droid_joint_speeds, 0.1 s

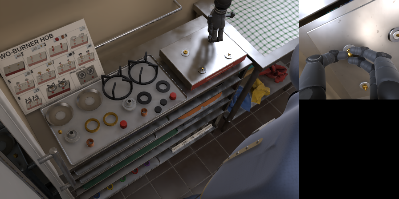R joints 97 72 -115 101 -71 -2 -25, 650 -599 79, 0 0 -100, -80 60 0, 0, tips 0 -14 158, 15 11 159, -15 7 158. Torso joints 836. Base. Camera 143 457 1229, 34 -40 -85, -71 -70 4

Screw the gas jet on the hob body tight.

[-0.08, 0.03, 0.13, 0.01, -0.05, -0.03, 1.83, 1.00, 0.000, 0.000, 0.000, 0.000, 0.000, 0.000, 0.000, 0.000, 0.000, -0.001, 0.000, 0.000, 0.00]
